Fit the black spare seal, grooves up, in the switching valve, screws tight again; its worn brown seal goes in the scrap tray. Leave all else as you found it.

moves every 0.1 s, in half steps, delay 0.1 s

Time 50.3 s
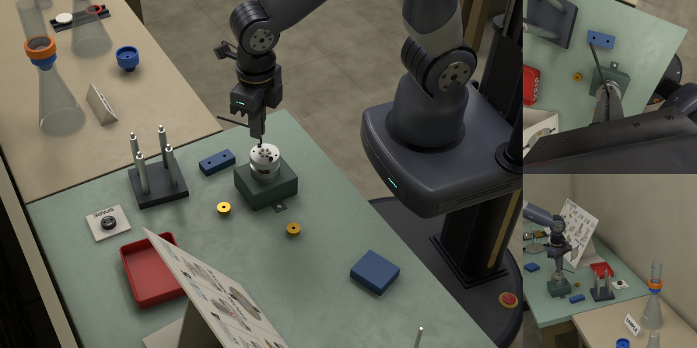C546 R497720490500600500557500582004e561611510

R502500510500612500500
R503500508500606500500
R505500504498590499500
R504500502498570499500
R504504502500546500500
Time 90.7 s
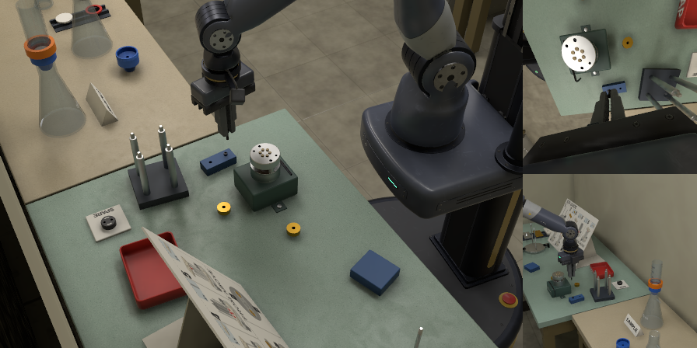C546 R478727497501600500423500436007e541619509

R468554512499490502500
R486540507
R498522504
hold
R502500501
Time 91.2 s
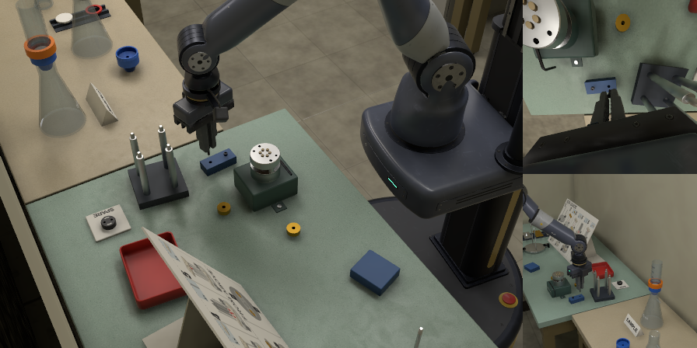C546 R472738500500600500427500432007e533623509

hold
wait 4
R502508501
R504516502
R504518502
R502514501
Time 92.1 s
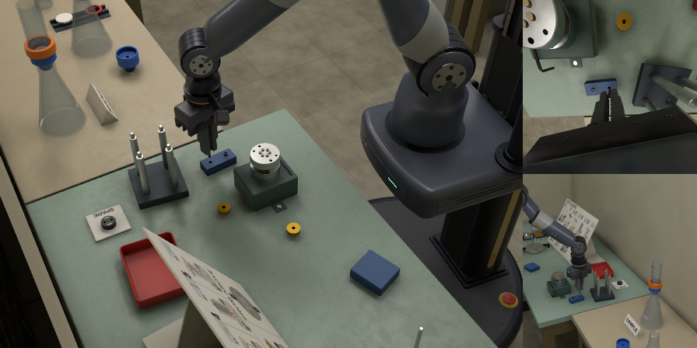C546 R472740500500600500427500432007e532624509

R502512501
R502510501
R502506501
R500504500
R500504500
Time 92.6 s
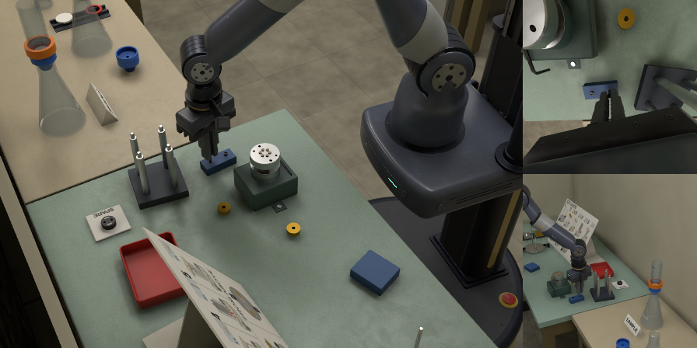C546 R472743500500600500427500432007e531625509

R502506501
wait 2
R502500501
R502496501
R502492501
R502490501
hold
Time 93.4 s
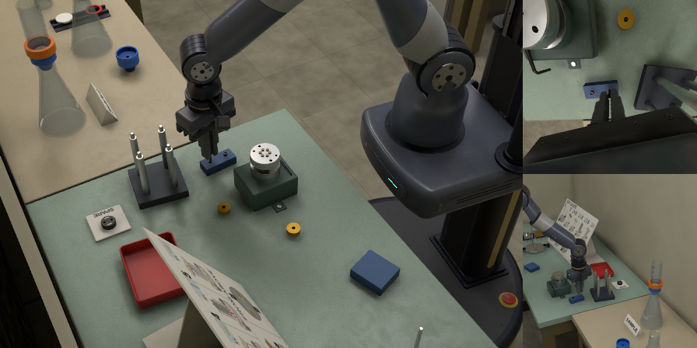C546 R472742500500600500427500432007e531624509

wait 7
R499500502
R498500504
hold
R499502502
R500504500
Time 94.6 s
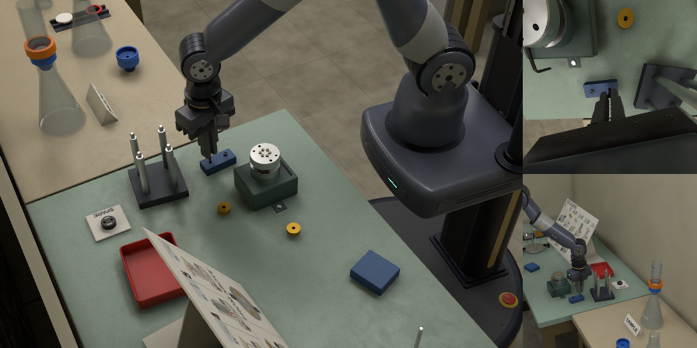C546 R472742500500600500427500432007e531625509

R502504501
R502504501
R502504501
R502504501
R502504501
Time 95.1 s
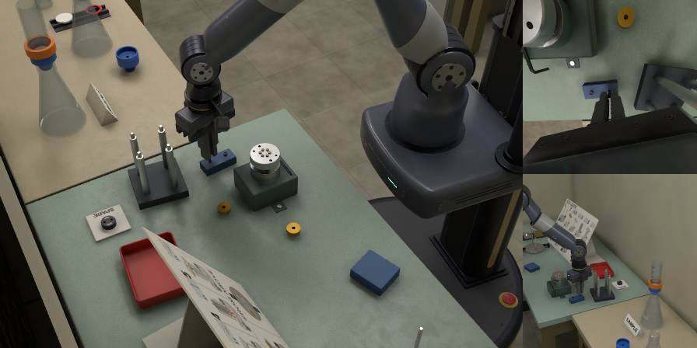C546 R472744500500600500427500432007e530625509

hold
hold
hold
R502510501
R503520499
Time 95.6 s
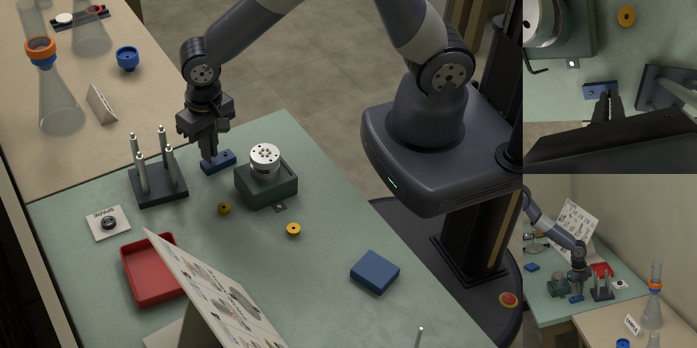C546 R472745500500600500427500432007e530626509

R501518498
R500510500
hold
R502504501
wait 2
R502504501500500500515
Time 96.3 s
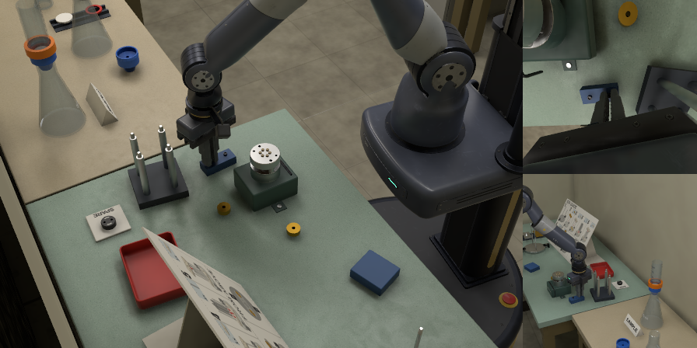C546 R472747500500600500427500432007e528627508

hold
hold
hold
hold
hold
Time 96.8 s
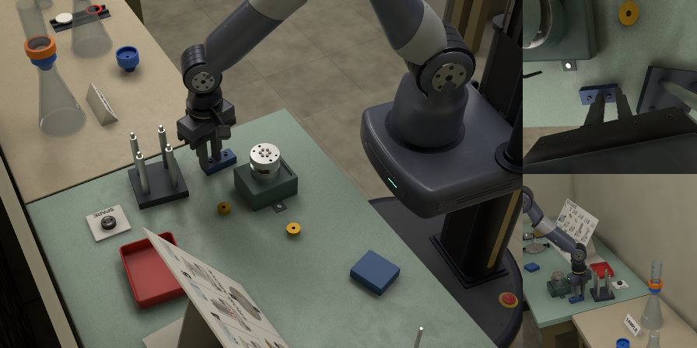C546 R472748500500600500427500432022e528627508

R501492503
R502480501
R500478500
hold
hold
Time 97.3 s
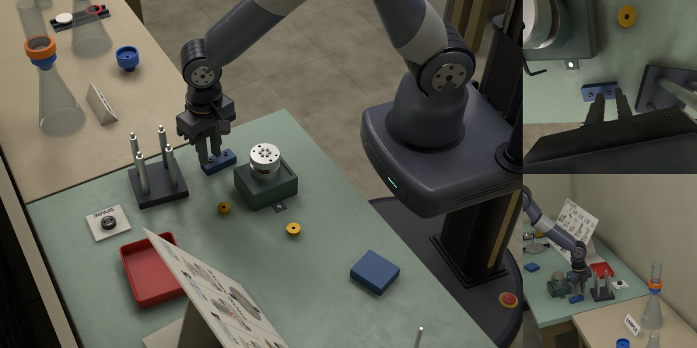C546 R472745500500600500427500432022e530626509

hold
R502480501500502500540
R504458500500506500540
R516430494498526504540
R527406488496550509540
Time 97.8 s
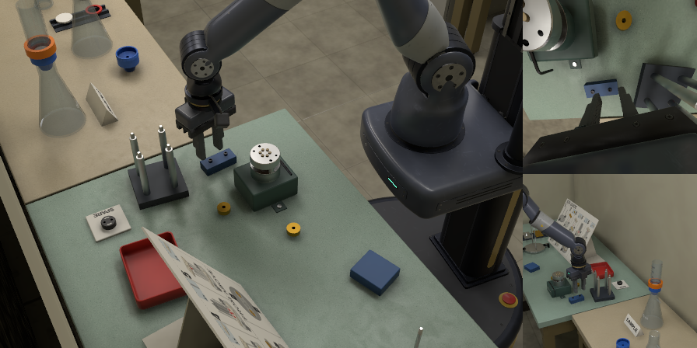C546 R473739500500600500424499435038e532624509

R538398484493566512534
R541404481489574510500
R543424482487578510500
R544446480485580509500
R544470480481582509500
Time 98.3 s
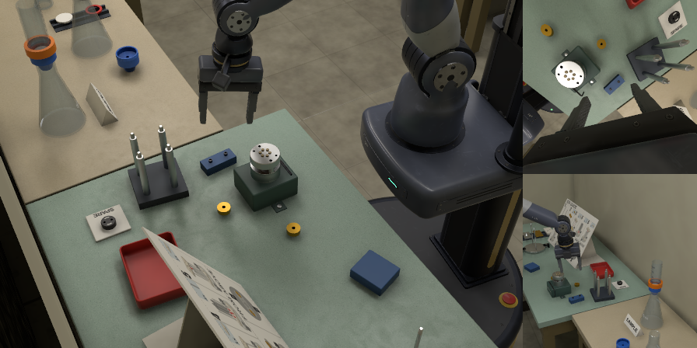C546 R485714494485599495401486505076e562611512

R544488480479582508500
R544502480477582507500
R545514478473582506500
R546530479472582505500
R541542481470578504500
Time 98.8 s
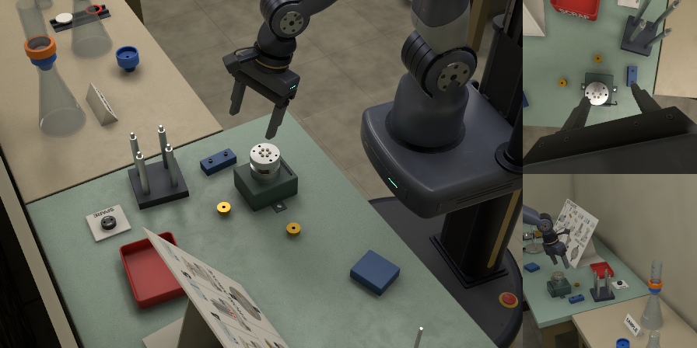C546 R497716488471595489435489575076e576609515

R527554483475560502500
R511560485482542501500
R498552490491522500500
R492534494
R495518498
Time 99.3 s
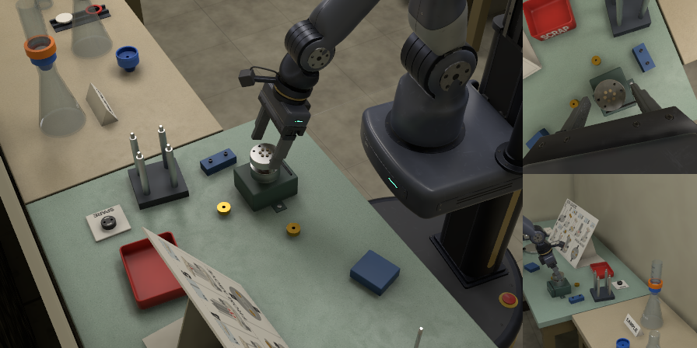C546 R499729484466593487464500593076e569609511

hold
hold
hold
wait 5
R499498502500500500460
R502498501500500500460
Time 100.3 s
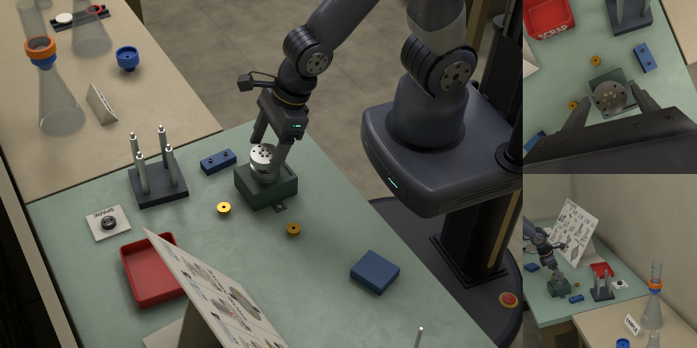C546 R499730484466593487464500593076e568610511

R502498501500500500460
R502498501500500500460
R499496502500500500490
R499492502500500500490
R500486500500500500490
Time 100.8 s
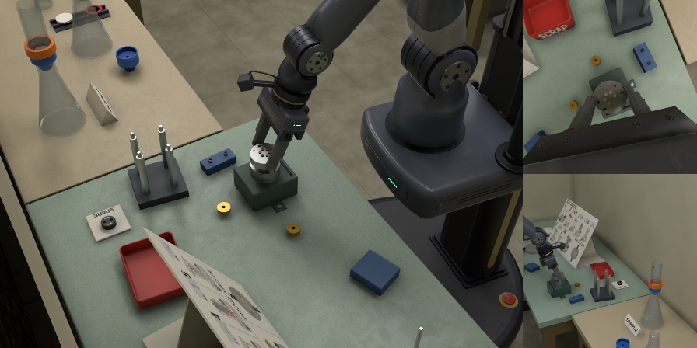C546 R499730484466593487464500593058e568610511

R500482500
R500480500
R500478500
R497478488499498502500
R491482470499496502500
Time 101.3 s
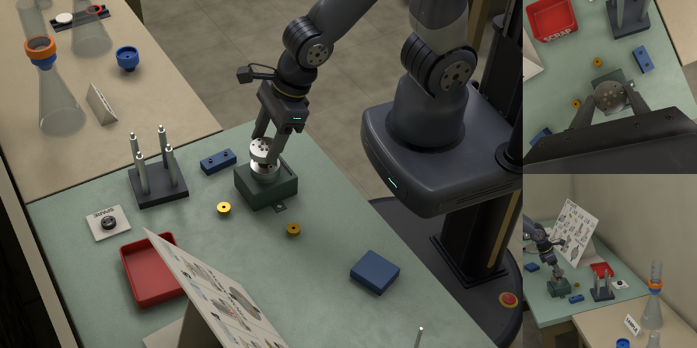C546 R499725484466593487464500593058e572609512

R485490445500490500500
R480498426500484500500
R479508419498484499500
R479520419498484499500
R480538430500486500500
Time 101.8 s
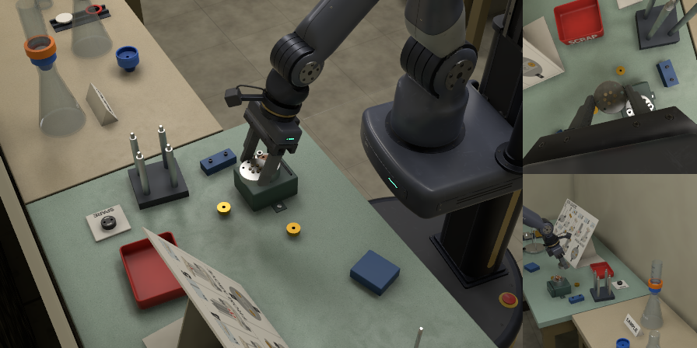C546 R493726464468593483452500588058e563611505

R483552440499488502500
R484562443497490501500
R486562448498492499500
R488560458500492500500
R492552473499494502500
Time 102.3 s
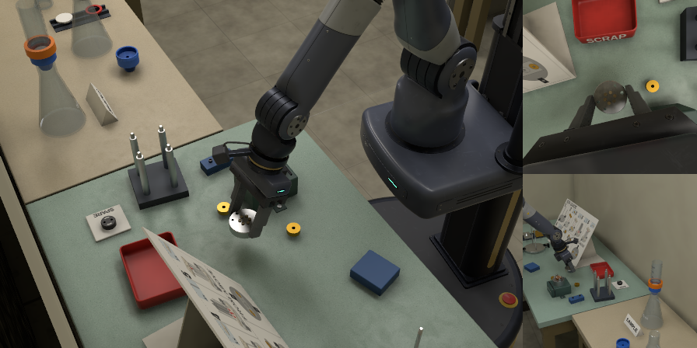C546 R489742449470593480444500583058e547620490

R497542486
R500532496
R499524502
R501516503
R501506503
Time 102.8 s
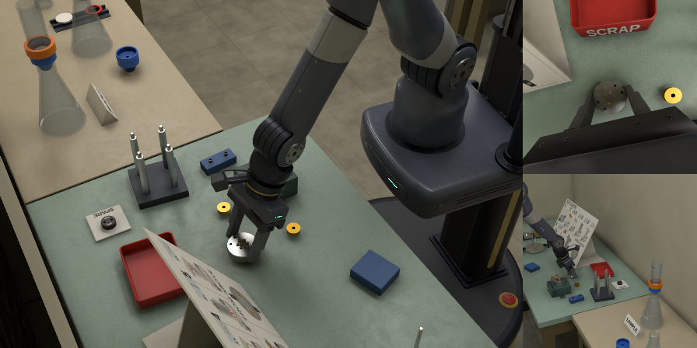C546 R488751447470593479443500582058e541624485

hold
hold
R501504503500500500513
hold
hold
hold
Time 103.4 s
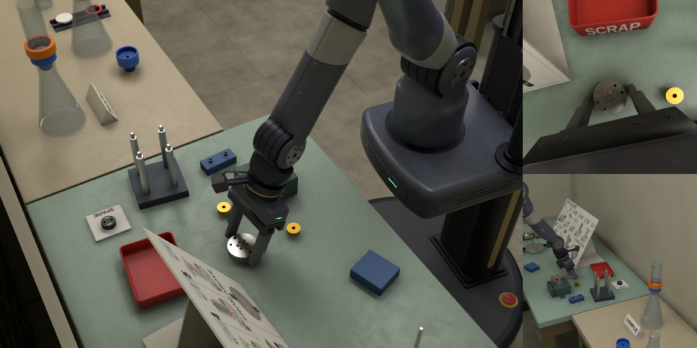C546 R488752447470593479443500582070e541625485

hold
hold
R505488504
R510472507
R512452512
R514432519
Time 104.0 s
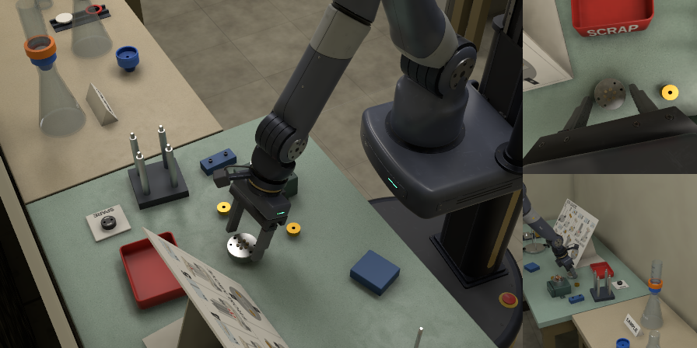C546 R489748447469593479443500582071e543623486

R514416528499504497500
R512408538499512493500
R511426549497532486500
R515452561493558475500
R516476568494576469500
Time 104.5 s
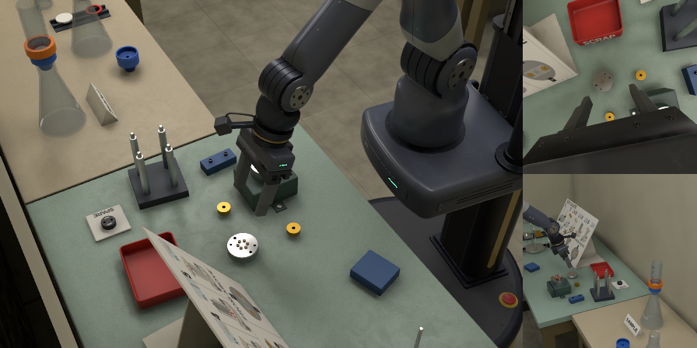C546 R493727458473595482459506591071e558613500

R516492568496580470500
R516498568499582471500
R517500566501582472500
R515502565504584476500
R515506565508582477500
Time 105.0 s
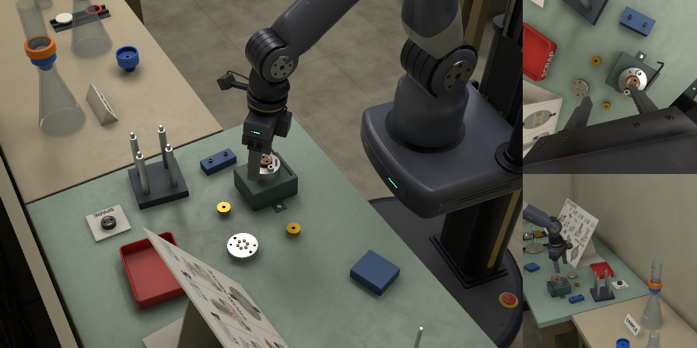C546 R498726478493600495545508589071e560612506

R513518551507564484500
R508532527506534492500
R504536511503514497500
R501530503
R501518503
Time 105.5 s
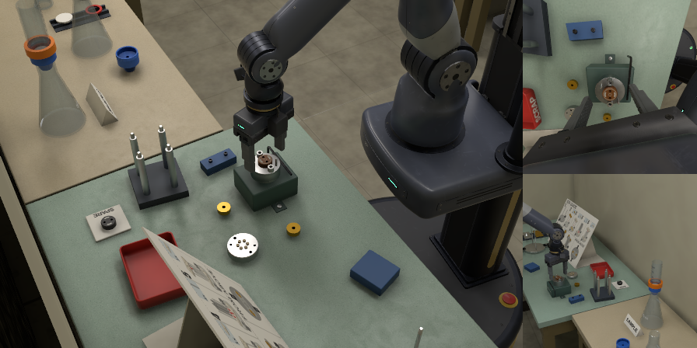C546 R500733485500600500571500570071e554614506

hold
hold
R500500500
R500500500
hold
hold
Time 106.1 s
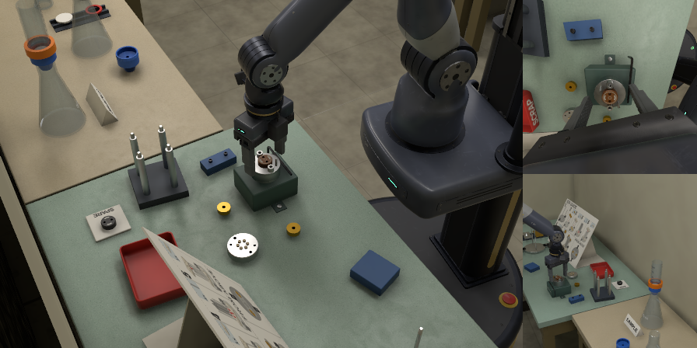C546 R500734485500600500571500571071e553614505

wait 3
R502498501500500500460
R503500499500500500460
R500500500500500500460
R500498500500500500460
R500488500500500500460
R500476500500498500460
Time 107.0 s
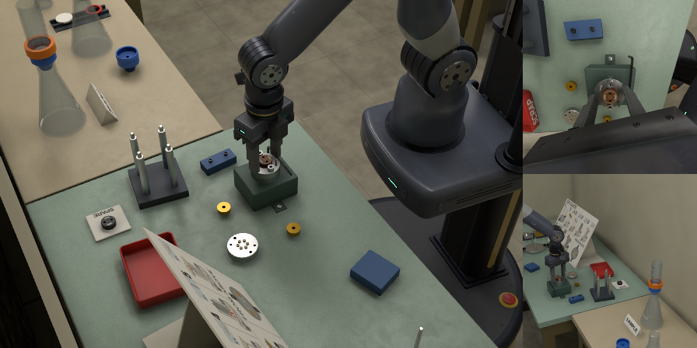C546 R500734485500600500571500571039e554614505

R495464496499494502466
R483458484496488505500
R457466457493470510500
R437480435493452516500
R425490426495444522500
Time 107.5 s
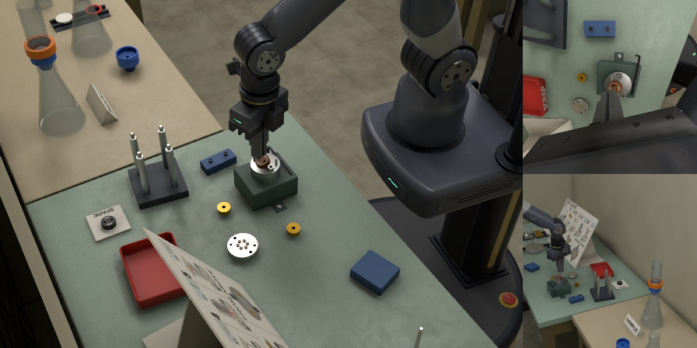C546 R495725480496600497561505579000e557613506

R423494423496442524500
R422498424496442524500
R424500425498442525500
R424504425501444527500
R424506423503444528500
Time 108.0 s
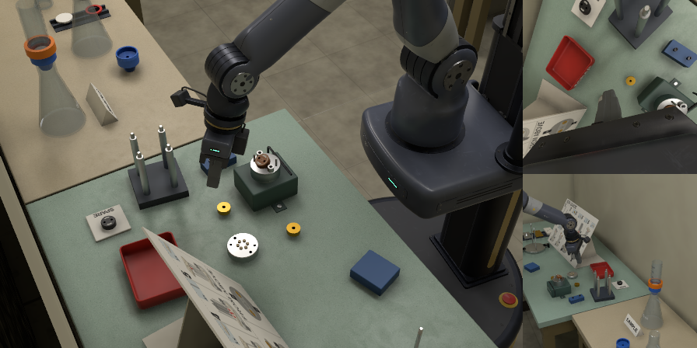C546 R474724459479597488510515598000e547618498

R425510426504446530500
R427516427506448531500
R433526434507452529500
R443530445507460525500
R467528470503478514500
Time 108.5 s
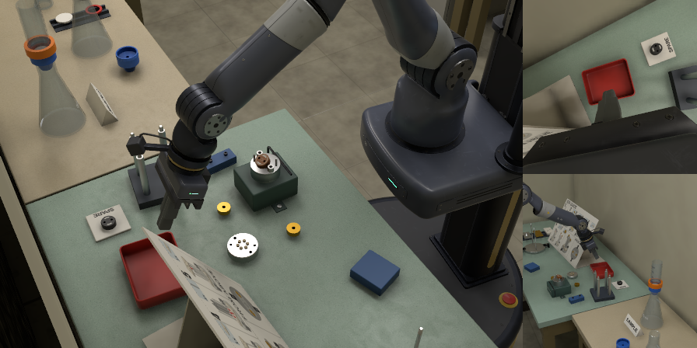C546 R453729437462590478455503589000e533630486

R489526491
R501514503
R503504503
R501500503
hold
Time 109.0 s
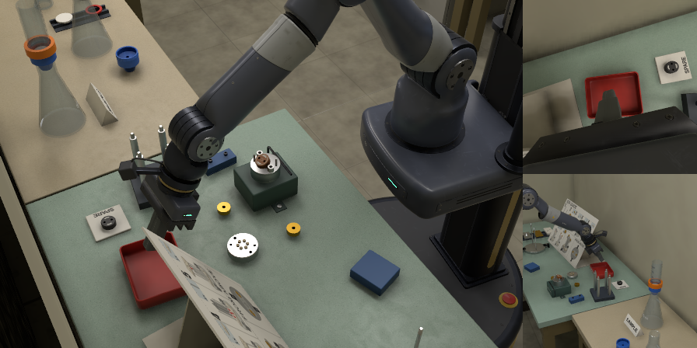C546 R450734435459588476449500586000e531632484

R501498503
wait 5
R501498503
hold
hold
hold
R523494523499516488540
R546490549499534473540
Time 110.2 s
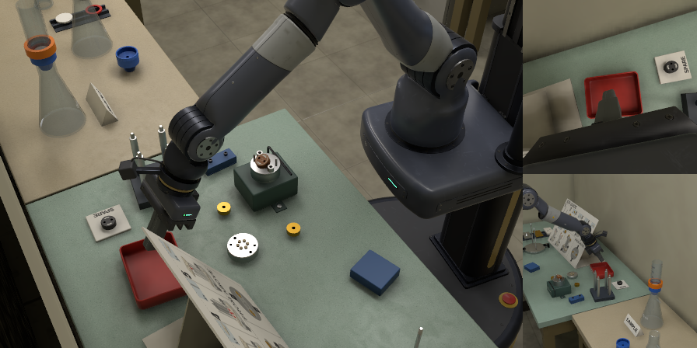C546 R451734437462589477453502588003e532631485

R564486567498550464540
R577486579500562456532
R585486585504568456500
R586486588509570458500
R584484587515570461500
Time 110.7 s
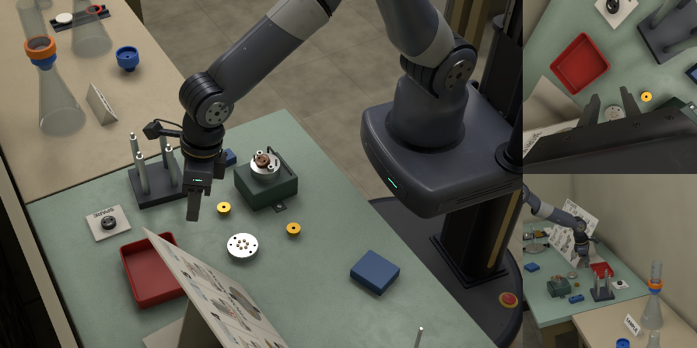C546 R472730457489599494512508599044e539623493

R582482586519572462500
R586482588524574465500
R583484584526568470500
R573498573526558476500
R559516559523544482500
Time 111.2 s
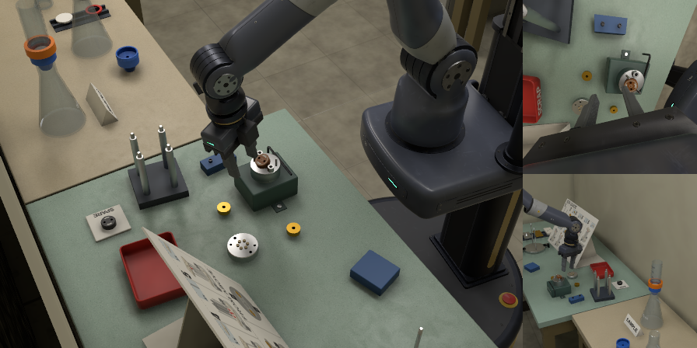C546 R492726478517598510564481575044e543619499

R537526536514524489500
R518524514
R507516505
R504506502
hold
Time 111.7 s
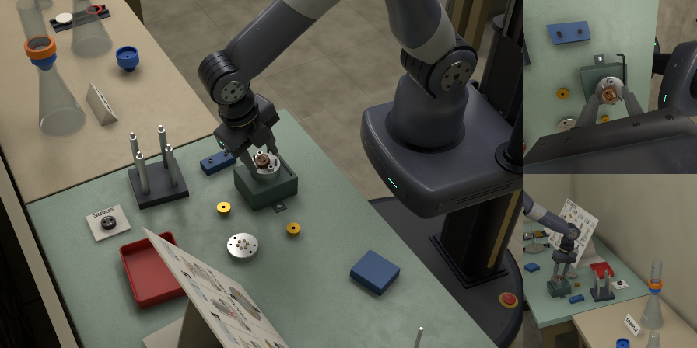C546 R499732484526596515573471562044e542620499

hold
R499500502
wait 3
R502498501500500500460
R502498501500500500460
R502500501500500500460
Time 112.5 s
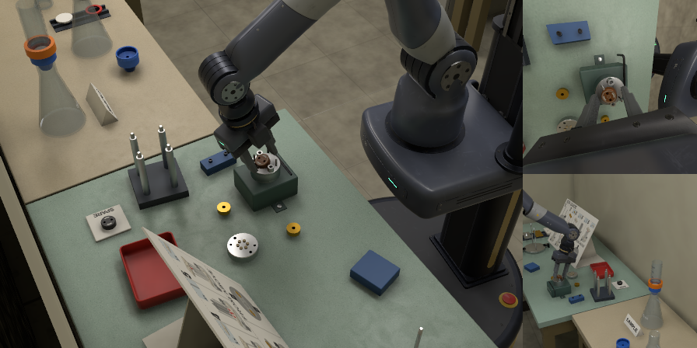C546 R499732484526596515573471562037e542620499

R500500500500500500467
hold
hold
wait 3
R501494503
R501486503
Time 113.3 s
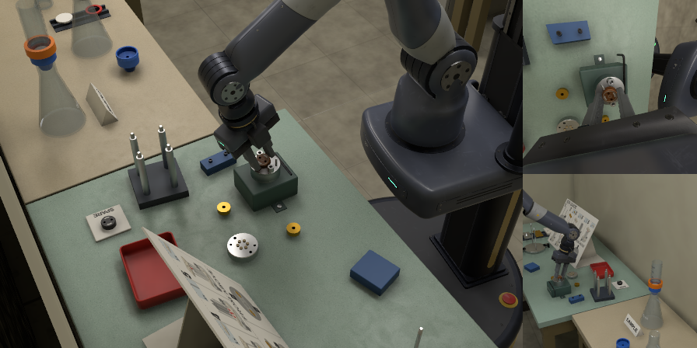C546 R499732484526595515573471562027e542620499

R502478501
R497474497499496502500
R477476477490482507500
R455480454481464514500
R435492434475446522500
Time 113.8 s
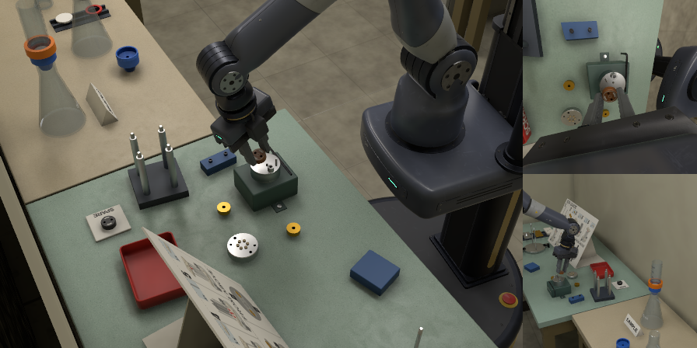C546 R495726480521597512568477570027e544618500

R424502423473438527500
R421506422476436529500
R420508419481432533500
R420508419484434537500
R420506417488434538500
